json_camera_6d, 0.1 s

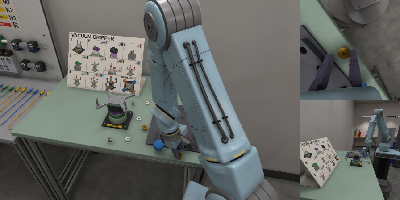R 103 205 744, 27 86 44, -55 51 -66, 33. Base. Camera 651, 2 -78 -62
{"arm": {"position": [0.103, 0.205, 0.744], "rotation": [0.787, 0.069, -0.613, -0.555, 0.513, -0.655], "gripper": 0.033}, "base": [0.000, 0.000, 0.000]}

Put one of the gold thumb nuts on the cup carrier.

{"arm": {"position": [0.106, 0.214, 0.748], "rotation": [0.787, 0.069, -0.613, -0.555, 0.513, -0.655], "gripper": 0.027}, "base": [0.000, 0.000, 0.000]}
